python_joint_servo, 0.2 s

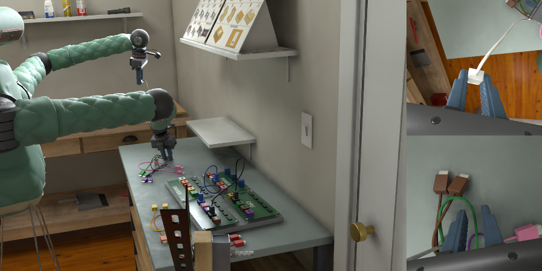R joints 88 -20 -113 64 -95 52 37, 713 500 36, 21 27 -94, 79 -61 0, 21. L joints 125 81 -112 107 -93 108 -4, 637 649 394, -4 23 -97, -46 -87 -19, 19. Torso joints 778. Base. Camera 262 -1561 745, 28 92 -28, 95 -31 -5
right.servo_j([1.533, -0.350, -1.975, 1.119, -1.664, 0.904, 0.650])
right.gripper.move(0.021)
left.servo_j([2.188, 1.409, -1.953, 1.864, -1.623, 1.892, -0.071])
left.gripper.move(0.019)
torso.move(0.778)
base.move(0.000, 0.000, 0.000)

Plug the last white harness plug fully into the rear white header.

right.servo_j([1.518, -0.354, -1.982, 1.108, -1.671, 0.898, 0.648])
left.servo_j([2.187, 1.410, -1.954, 1.865, -1.625, 1.890, -0.071])
left.gripper.move(0.000)
torso.move(0.780)
